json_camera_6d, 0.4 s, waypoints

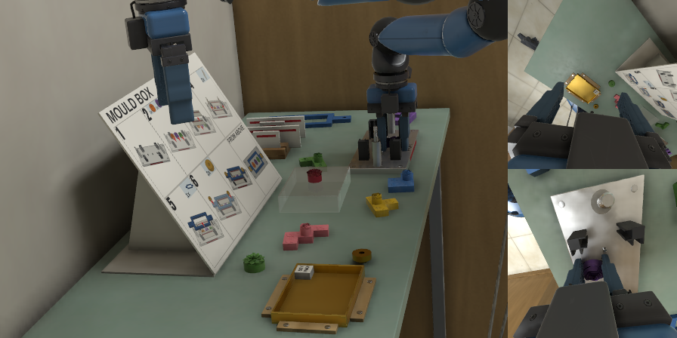R 288 -51 1729, 10 94 32, -96 0 29, 32. L -101 -83 1077, 10 94 32, -25 -29 93, 94. Base. Camera 565, -10 -94 -32
{"right": {"position": [0.288, -0.051, 1.729], "rotation": [-0.275, 0.339, -0.900, -0.956, 0.001, 0.292], "gripper": 0.032}, "left": {"position": [-0.101, -0.083, 1.077], "rotation": [-0.964, 0.174, -0.201, -0.245, -0.290, 0.925], "gripper": 0.094}, "base": [0.000, 0.000, 0.000]}

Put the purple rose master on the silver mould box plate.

{"right": {"position": [0.288, -0.049, 1.730], "rotation": [-0.275, 0.340, -0.899, -0.955, 0.007, 0.295], "gripper": 0.043}, "left": {"position": [-0.101, -0.083, 1.077], "rotation": [-0.964, 0.174, -0.201, -0.245, -0.290, 0.925], "gripper": 0.094}, "base": [0.000, 0.000, 0.000]}
